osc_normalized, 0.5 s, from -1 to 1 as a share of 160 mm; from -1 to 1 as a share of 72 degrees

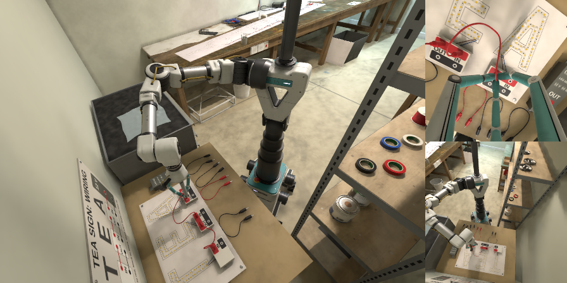R 601 -216 70, 5 0 -100, -48 -88 -2, 2, tips 0 -7 198, 7 4 198, -7 4 199. Base. Camera 860 178 835, -56 -42 -72, -50 86 -11

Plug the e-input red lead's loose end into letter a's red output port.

[-0.017, 0.002, -0.059, 0.000, 0.000, 0.000, 0.57, 0.000, 0.079, -0.042, -0.100, -0.057, -0.069, 0.095, -0.054, -0.067, 0.000, 0.000, 0.000]
